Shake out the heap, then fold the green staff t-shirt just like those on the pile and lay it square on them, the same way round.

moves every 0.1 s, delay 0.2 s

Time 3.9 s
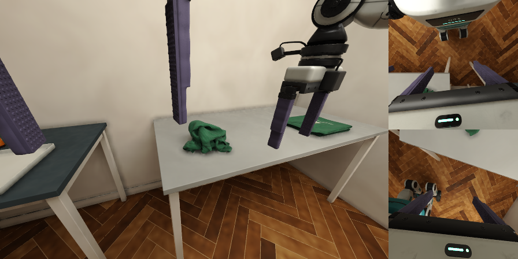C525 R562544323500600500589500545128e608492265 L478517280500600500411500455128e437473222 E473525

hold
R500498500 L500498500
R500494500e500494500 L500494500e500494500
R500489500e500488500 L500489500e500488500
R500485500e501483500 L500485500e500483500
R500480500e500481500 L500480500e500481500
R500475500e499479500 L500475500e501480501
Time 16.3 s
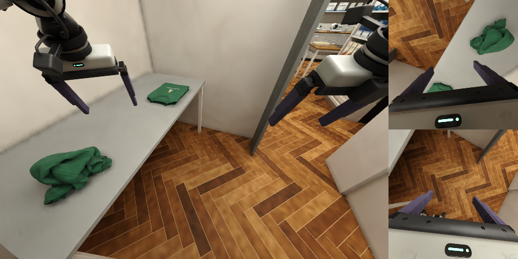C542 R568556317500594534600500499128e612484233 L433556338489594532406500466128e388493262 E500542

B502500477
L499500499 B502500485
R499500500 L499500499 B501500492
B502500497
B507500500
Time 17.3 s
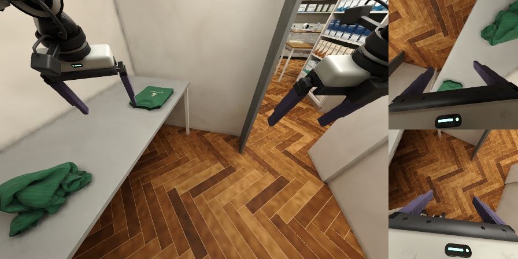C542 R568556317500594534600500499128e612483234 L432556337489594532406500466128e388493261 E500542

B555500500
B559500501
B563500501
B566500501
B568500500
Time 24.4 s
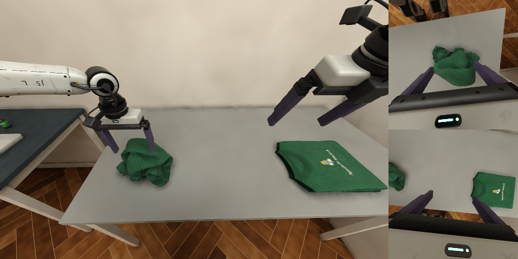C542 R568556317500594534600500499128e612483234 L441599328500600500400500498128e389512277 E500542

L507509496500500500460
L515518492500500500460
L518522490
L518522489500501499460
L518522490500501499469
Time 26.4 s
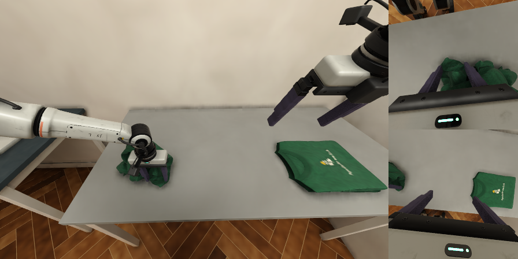C542 R568556317500594534600500499128e612483234 L457638319500600500400500499070e400530290 E500542

hold
hold
L500499500
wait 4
L500500500500500500460
L500500500500500500460
L500500500500500500460
hold
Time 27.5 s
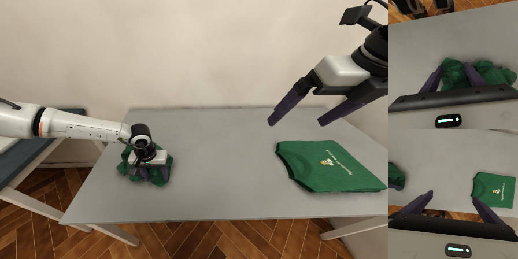C542 R568556317500594534600500499128e612483234 L457638319500600500400500499070e400530290 E500542

L500500500500500500460
L500500500500500500490
L500500500500500500490
L500500500500500500490
hold
L500500500500500500493
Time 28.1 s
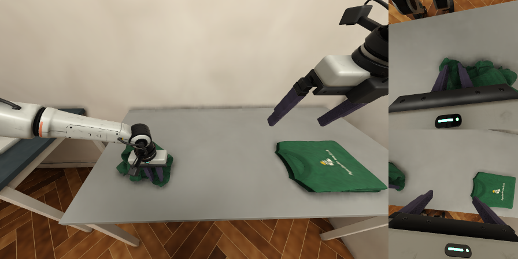C542 R568556317500594534600500499128e612483234 L457638319500600500400500499025e400530290 E500542

L500500500500500500490
L500500500500500500490
L500500500500500500490
L500500500500500500495
L500500500500500500495
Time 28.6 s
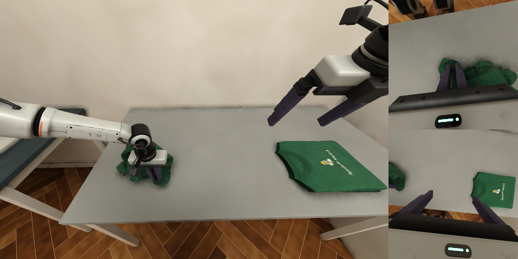C542 R568556317500594534600500499128e612483234 L457638319500600500400500499010e400530290 E500542

L500500500500500500495
hold
hold
hold
L500500500500500500490
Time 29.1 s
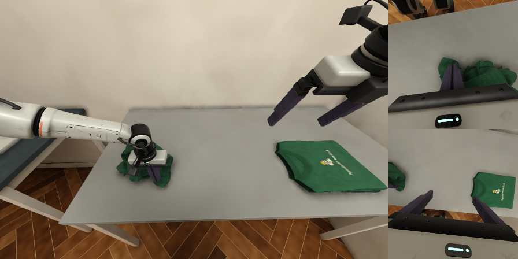C542 R568556317500594534600500499128e612483234 L457638319500600500400500499004e400530290 E500542

hold
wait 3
L501482504502500500500
L502463507503500500500
L503456508503500500500
L503458508503500501500e497477493
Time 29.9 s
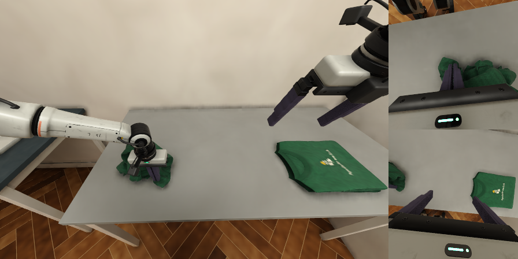C542 R568556317500594534600500499128e612483234 L457632320501600502400501499003e399526288 E500542

L503458508504499501500e499476493
L504457508504499500500e499477492
L504458508503500500500
L503458508503500500500
L503458509504500501500
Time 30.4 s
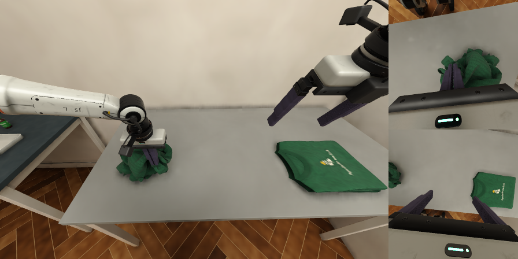C542 R568556317500594534600500499128e612483234 L459609324500600509400500498003e397514284 E500542

L503458509504500501500
L503458508504500500500e503481492
L503458508504501500500
L505457510507502499500
L507458512510504499500
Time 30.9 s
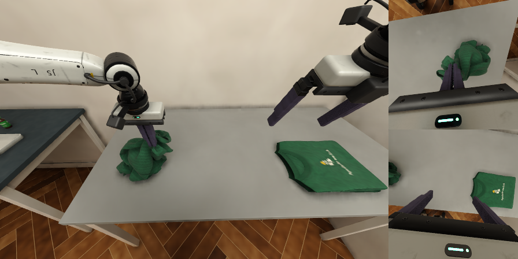C542 R568556317500594534600500499128e612483234 L461585329500599516400500498003e398504279 E500542

L507457512511505499500
L508457512511506498500e498485488
L508457512512506498500
L508457512512505498500
L508457512511505498500
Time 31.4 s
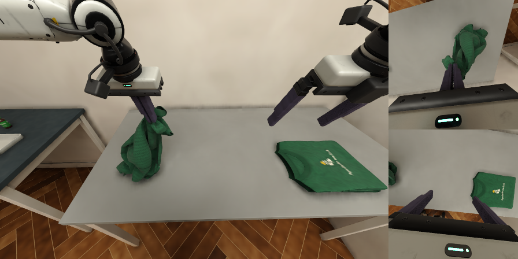C542 R568556317500594534600500499128e612483234 L465561335505594534400502507003e397496273 E500542

L508456512511506498500
L508455511512506498500e500489489
L508456511512505499500
L509456511512505499500
L509456511512506498500
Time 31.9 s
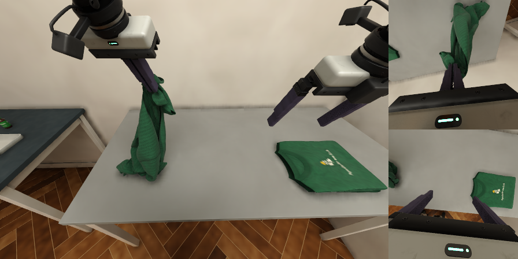C542 R568556317500594534600500499128e612483234 L469537341512584553402503518003e397491268 E500542

L508455512511506498500
L508455511511506498500e502493494
L509455510512505498500e502492493
L509455510512505498500e502494495
L508456508511505497500e502496496
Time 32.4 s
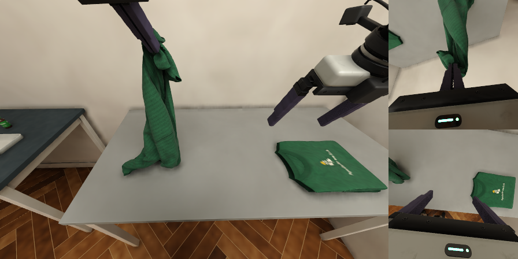C542 R568556317500594534600500499128e612483234 L474513347521571567404501529003e398487265 E500542

L506458506510505496500e500497496
L506457505510505496500e500497497
L506457504509505496500e502497498
L507457504509505495500e503497498
L507457504509505495500e503497499
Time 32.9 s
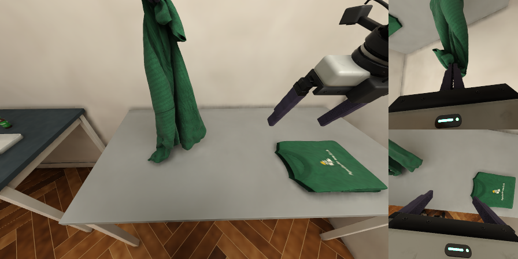C542 R568556317500594534600500499128e612483234 L478489351532555577407501538003e399485264 E500542

L507457504510505495500e505496500
L507457504510505496500
L506457504510505496500
L506457504509504495500
L507457504509504495500
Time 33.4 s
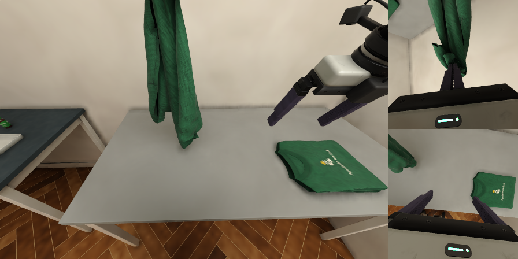C542 R568556317500594534600500499128e612483234 L481465353543539581412501547003e403483264 E500542

L507456503510505495500
L506457503510505495500
L505460503509504496500
L503475502
L502491501502501499500
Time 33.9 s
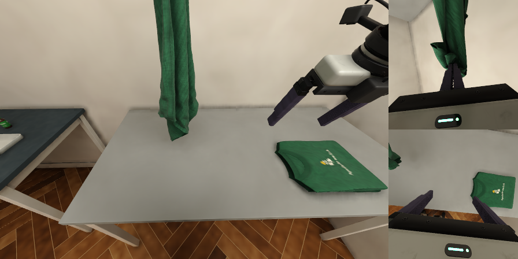C542 R568556317500594534600500499128e612483234 L485441355553521582416500554003e410481266 E500542

hold
hold
hold
hold
hold
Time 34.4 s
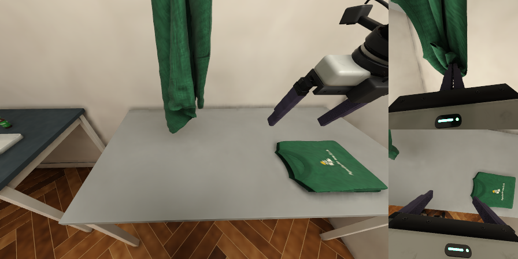C542 R568556317500594534600500499128e612483234 L485437356555518582417500556003e411480267 E500542

E501498
E501482
E500455
E500430
E500420
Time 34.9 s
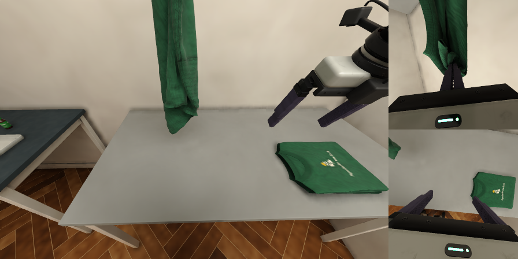C539 R568557316500594534600500499128e612484233 L486438355555518582417500556003e411481267 E500540

E500434
hold
hold
hold
hold
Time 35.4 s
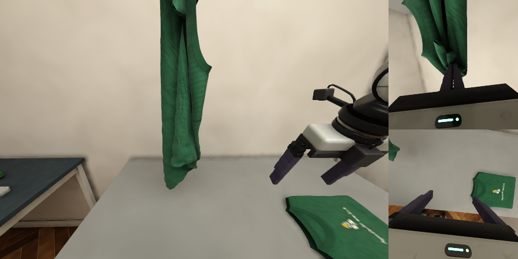C520 R568565315500594534600500499128e612492231 L486446354555518582417500556003e411490265 E500521

hold
hold
hold
hold
hold
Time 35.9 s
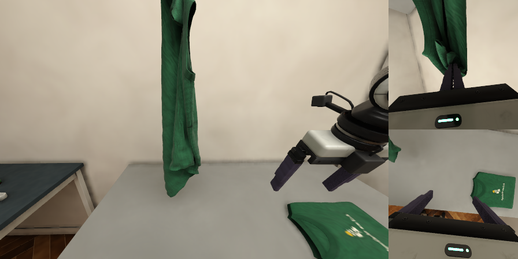C520 R568565315500594534600500499128e612493231 L486446354555518582417500556003e411490265 E500520

hold
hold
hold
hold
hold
